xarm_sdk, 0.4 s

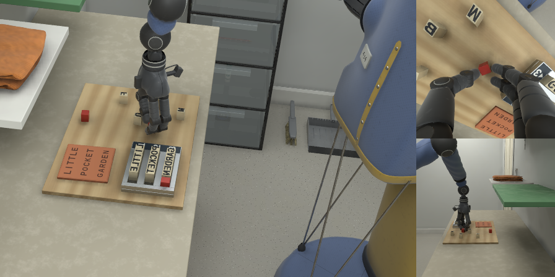R 697 -122 45, 1 -1 -100, -29 96 -1, 23, tips 0 -24 177, 15 22 179, -15 22 178. Base. Camera 955 1358 1148, -22 -76 -61, -97 21 9
arm.set_servo_cartesian([696.9, -121.8, 45.2, -179.4, 0.2, -163.3])
arm.set_gripper_position(128)
arm.move_thumb(0.0, -23.7, 176.9)
arm.move_index(15.2, 21.7, 178.5)
arm.move_middle(-15.2, 21.8, 177.6)
base.move(0.0, 0.0, 0.0)

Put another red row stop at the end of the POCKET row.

arm.set_servo_cartesian([697.0, -121.6, 45.2, -179.4, 0.3, -163.3])
arm.set_gripper_position(75)
arm.move_thumb(0.0, -18.7, 176.9)
arm.move_index(15.2, 16.7, 178.5)
arm.move_middle(-15.2, 18.2, 177.7)
